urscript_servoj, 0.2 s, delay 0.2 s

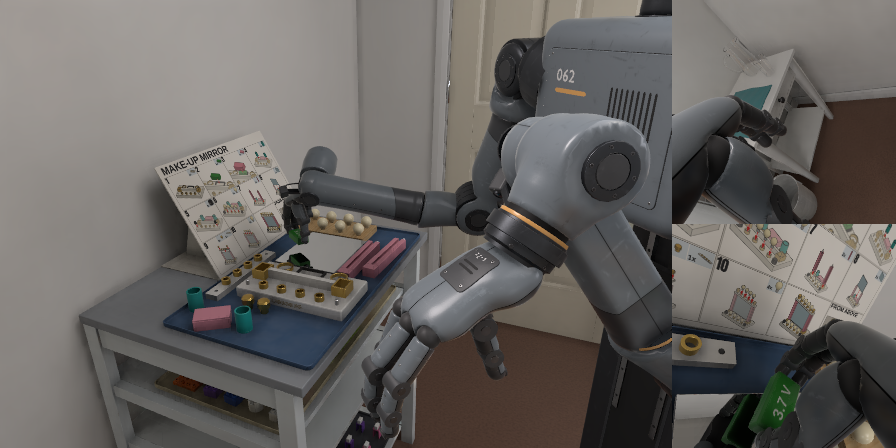R joints 1 15 26 95 -17 -79 53, 421 -597 855, 0 -1 -100, 22 -98 1, 52, tips 17 12 124, 27 81 125, 6 81 124, -13 42 57. L joints 5 0 -12 140 -7 -108 9, 453 203 1042, 0 0 -100, -100 0 0, 96, tips 17 13 122, 29 -106 123, 6 -107 125, -18 -107 121. Torso joints 712. Camera 627 522 1346, -24 -89 -38, -96 28 -4
servoj([0.0140, 0.2538, 0.4496, 1.6538, -0.2948, -1.3781, 0.9302]) # right
rq_move(117) # right
set_thumb([0.017, 0.012, 0.124]) # right
set_index([0.027, 0.081, 0.125]) # right
set_middle([0.006, 0.081, 0.124]) # right
set_ring([-0.013, 0.042, 0.057]) # right
servoj([0.0938, 0.0083, -0.2094, 2.4398, -0.1256, -1.8937, 0.1658]) # left
rq_move(0) # left
set_thumb([0.017, 0.013, 0.122]) # left
set_index([0.029, -0.106, 0.123]) # left
set_middle([0.006, -0.107, 0.125]) # left
set_ring([-0.018, -0.107, 0.121]) # left
set_torso([0.712])

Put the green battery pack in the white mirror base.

servoj([-0.1872, 0.2350, 0.2544, 1.9300, -0.1582, -1.3267, 0.7537]) # right
rq_move(157) # right
set_thumb([0.021, 0.048, 0.115]) # right
set_index([0.026, 0.063, 0.122]) # right
set_middle([0.006, 0.064, 0.120]) # right
set_ring([-0.013, 0.043, 0.056]) # right
servoj([0.0936, 0.0081, -0.2082, 2.4386, -0.1245, -1.8921, 0.1654]) # left
